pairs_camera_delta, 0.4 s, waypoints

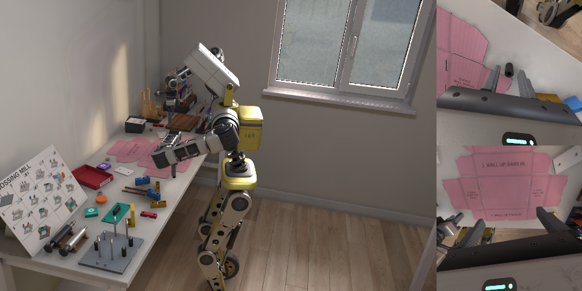R -270 -160 2197, -6 90 44, -3 -44 90, 110. L -235 138 2037, -6 89 44, 3 44 -90, 38. Base. Camera 1072, 6 -90 -44

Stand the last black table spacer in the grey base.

R: position x=+0 y=+0 z=+0 rotation rx=+0.1 ry=+0.0 rz=-0.1 | L: position x=+0 y=+3 z=+1 rotation rx=-0.2 ry=-0.2 rz=+0.5 | base forward=+0 left=+0 turn_left=+0.0
